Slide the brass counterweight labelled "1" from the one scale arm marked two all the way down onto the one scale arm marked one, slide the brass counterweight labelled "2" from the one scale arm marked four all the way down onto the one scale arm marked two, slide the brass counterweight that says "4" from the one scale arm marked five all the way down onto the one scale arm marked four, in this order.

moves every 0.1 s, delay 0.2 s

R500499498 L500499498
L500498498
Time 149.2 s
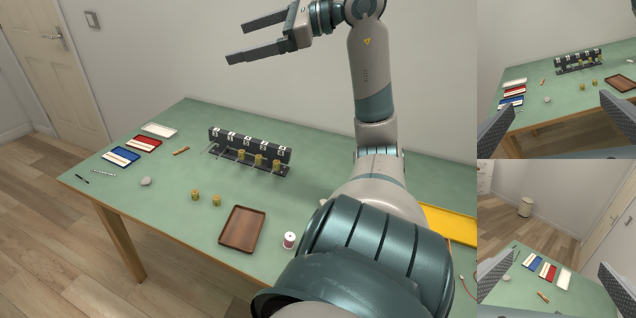C538 R499537406411533533525473593128e585593364 L382579313554530579582504443128e370607194

L500496498
Re499500498 L500493499e500494501
R501499498e499500496 L500490499e501490501
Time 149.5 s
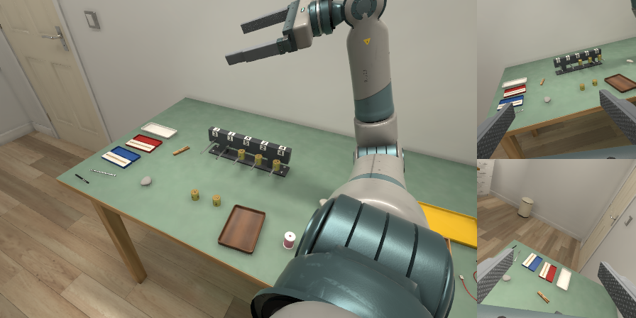C538 R498537406411533533525473593128e585593364 L382578313554530579582504443128e370607194

Re498500495 L501486499e501487501
Re498500494 L501484498e501485501
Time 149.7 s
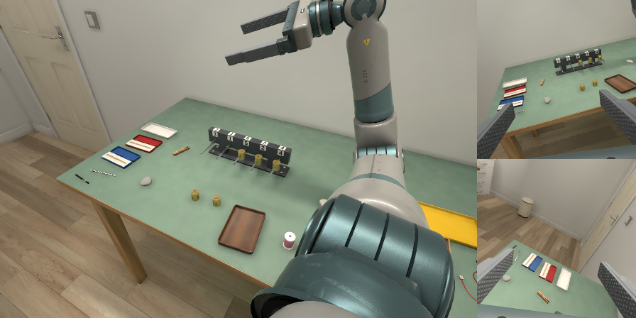C538 R498538406411533533525473593128e585594364 L382578313554530579582504443128e370607194

Re497500493 L501480498e500482501
R500499499e497498491 L500478498e500478501
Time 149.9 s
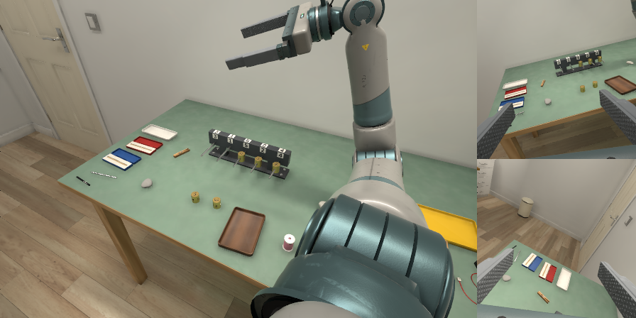C538 R499541406411533533525473593128e584597363 L382578313554530579582504443128e370607194

Re497498490 L500475498e500476501
Re497498489 L500474499e500474501
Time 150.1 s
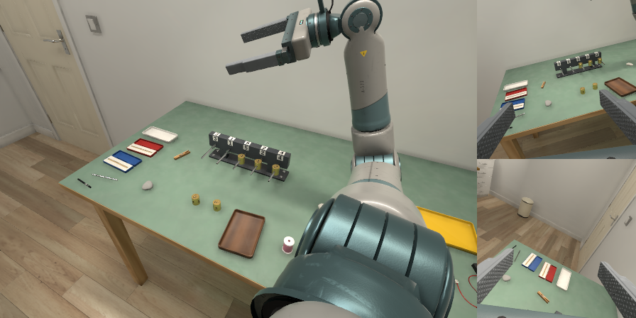C538 R499544406411533533525473593128e584599362 L382578313554530579582504443128e370607194

Re497498488 L500473499e500474502
Re496497487 L500471499e500473502
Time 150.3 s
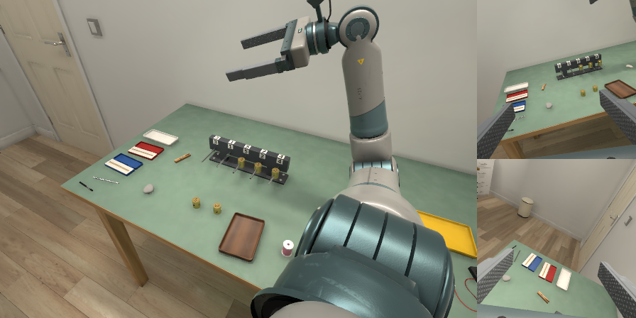C538 R499549406411533533525473593128e583604360 L382578313554530579582504443128e370607194

Re496496486 L501470498e500472502
Re496496485 L501470498e500471501
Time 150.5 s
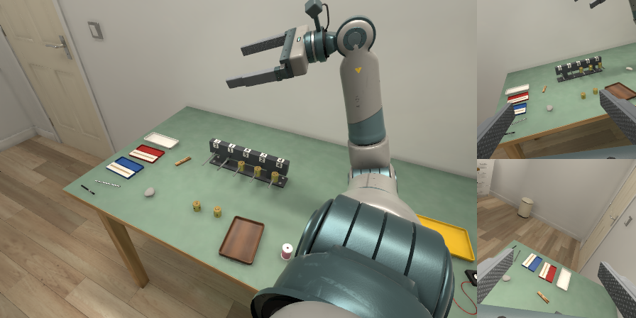C538 R499552406411533533525473593128e583607359 L382578313554530579582504443128e370607194

Re496495485 L501471498e500472501
Re496495485 L500472498e500472501
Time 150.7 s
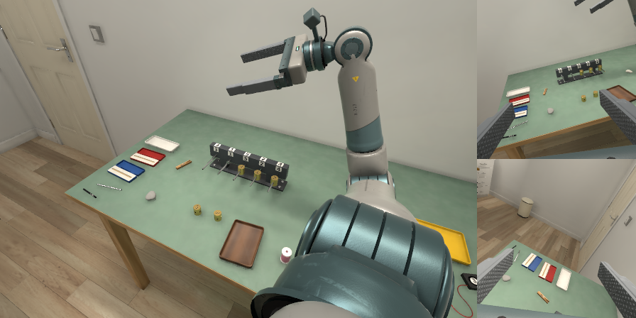C538 R499558406411533533525473593128e582612355 L382578313554530579582504443128e370606194

Re496494485 L500473498e501473501
Re496494485 L500475499e501475501
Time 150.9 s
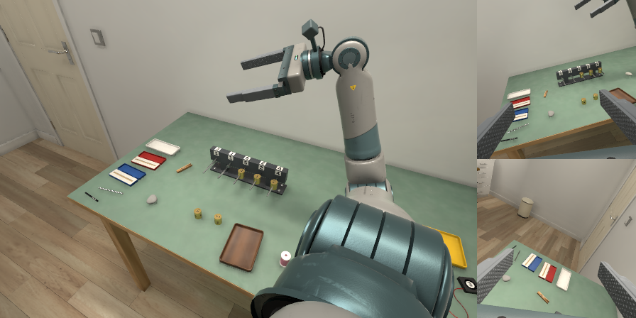C538 R499561406411533533525473593128e582615354 L382578313554530579582504443128e370607194

Re497494486 L500477499e501477501
Re497494488 L501479499e500480501
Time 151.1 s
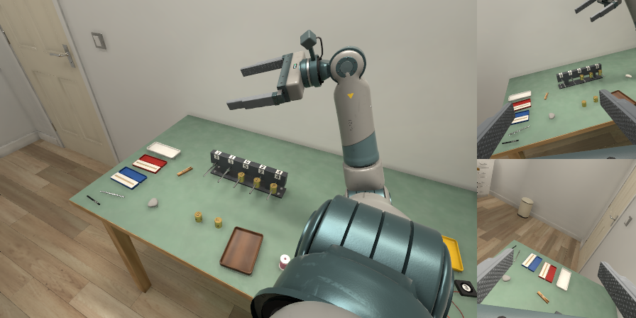C538 R499566406411533533525473593128e581619352 L382578313554530579582504443128e370608194

Re498495491 L500482498e500483501
R500498498e498495493 L500485498e500486501
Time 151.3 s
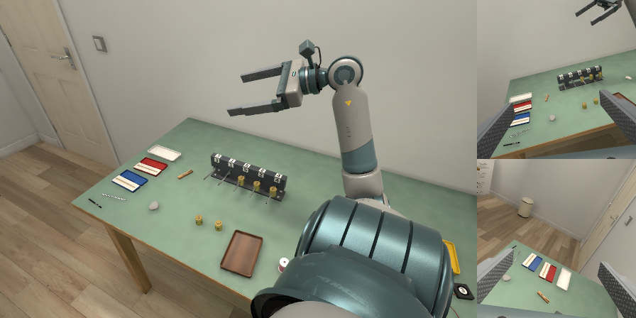C538 R499570406411533533525473593128e580622349 L382579313554530579582504443128e370608194

Re498496495 L500488498e500489501
L500491498
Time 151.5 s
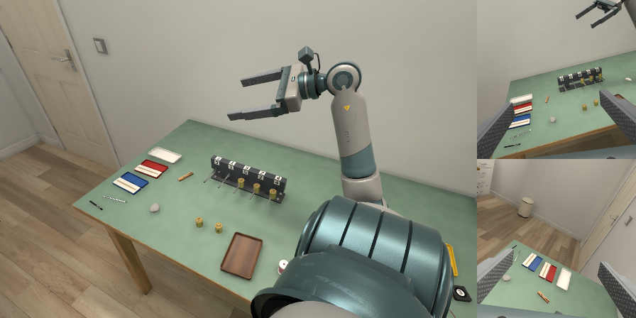C538 R499573406411533533525473593128e580624346 L382579313554530579582504443128e370607194

R501498498
hold
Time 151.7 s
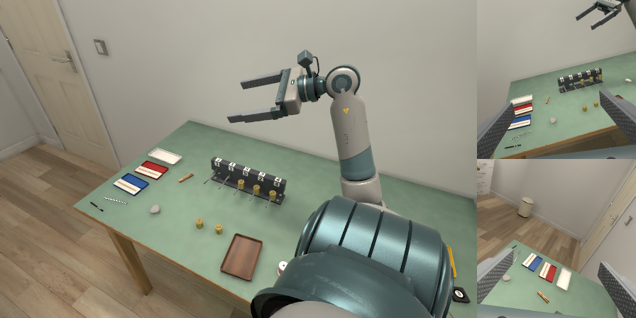C538 R498574406411533533525473593128e580625346 L382579313554530579582504443128e370607194

hold
hold
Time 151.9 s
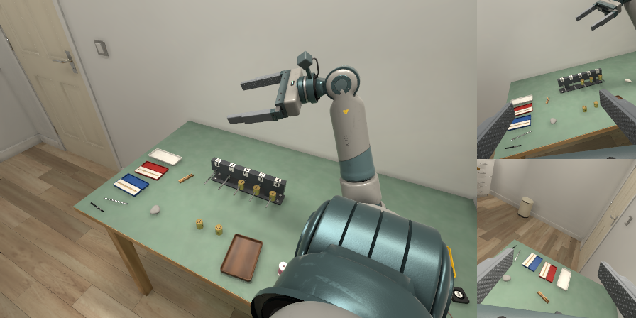C538 R499575406411533533525473593128e580625346 L382578313554530579582504443128e370607194

R498499500499499497460
R496500501497498494460
R493501503495497489460
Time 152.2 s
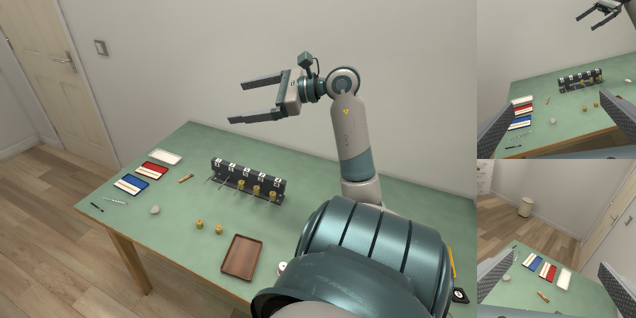C538 R499575406412533533524473593128e580625346 L382578313554530579582504443128e370606194

R491503504493497485460
R488504506491497481462
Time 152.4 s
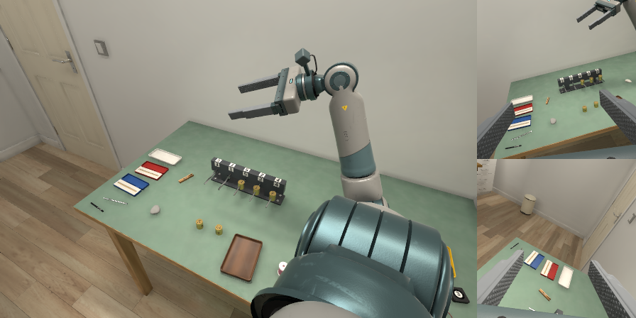C538 R498575407412537531522474594088e580623347 L382578313554530579582504443128e370606194

R486504507490497479500
R482503508490497478500
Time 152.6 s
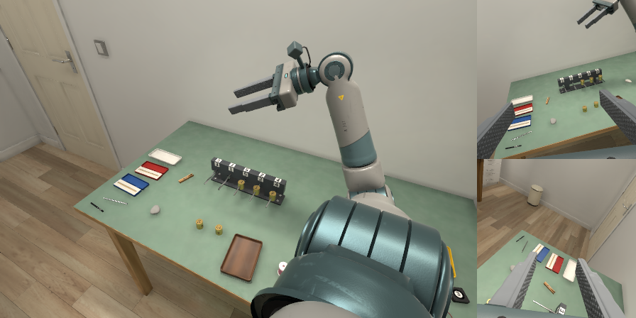C538 R496576408415546527518476595050e583617351 L382578313554530579582504443128e370606194

R479503509490497477500
R473505511490499479500
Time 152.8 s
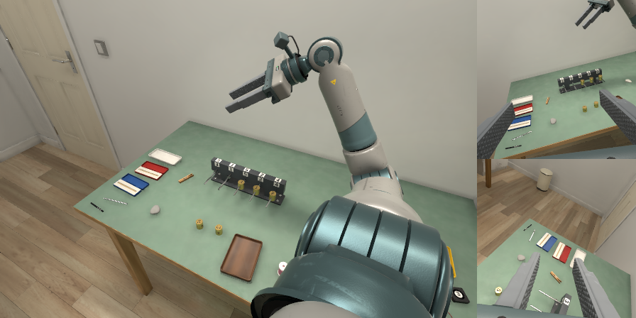C538 R493577409421557523514480597050e585607356 L382578313554530579582504443128e370606194

R468508513489500481500
R463517517487502486500
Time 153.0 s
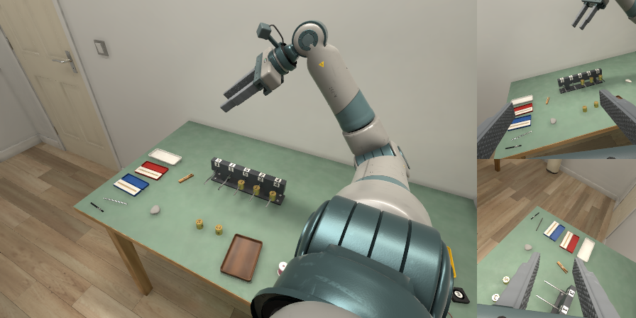C538 R489578411429568518509484598050e586595362 L382578313554530579582504443128e370606194

R460527521485503492500
R460536522485505501500
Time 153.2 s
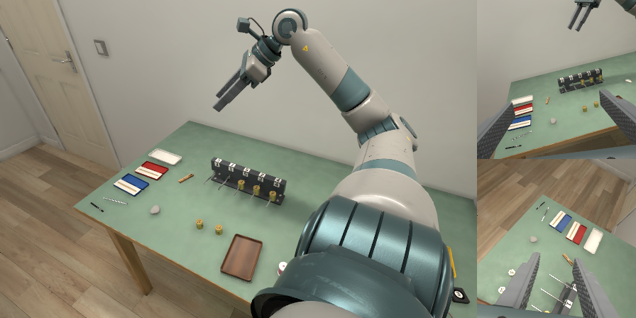C538 R484579413437577513508490599050e586580368 L382578313554530579582504443128e370606194

R461541521486505511500
R463539517488505519500
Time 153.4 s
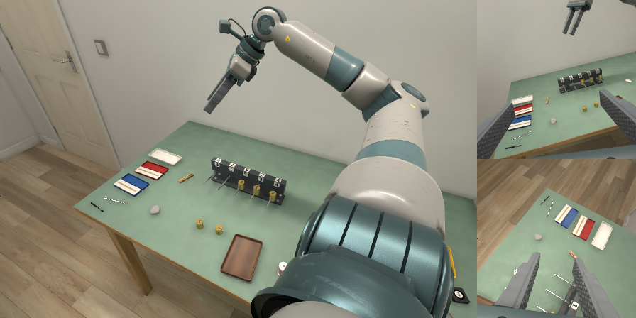C538 R477584417441581506508499600050e586563371 L382578313554530579582504443128e370606194

R468534513492506523500
R474527511495507525500
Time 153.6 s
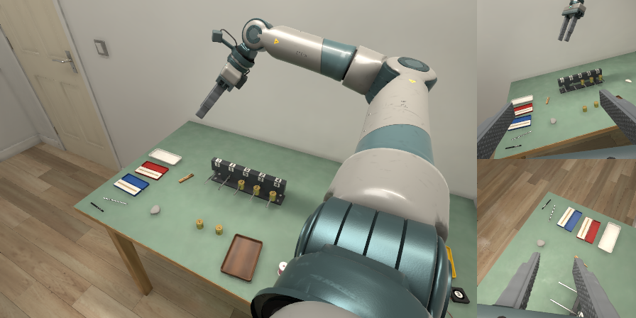C538 R470591420437578501511508599050e584550372 L382578313554530579582504443128e371606194

R479523509497509525500
R484520508498511524500 L501499498
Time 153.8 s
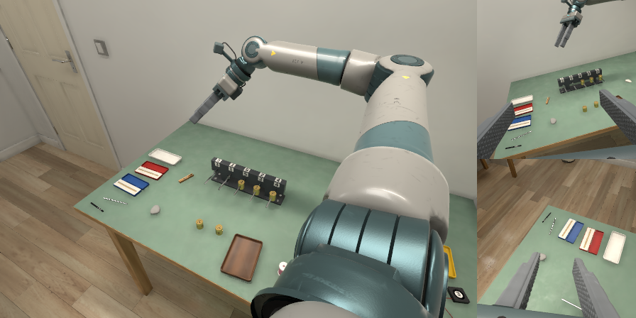C538 R464598423426567499513515598050e583552372 L382578313554530579582504443128e370606194

R487520507499514523500e512538492
R489522506499516522500
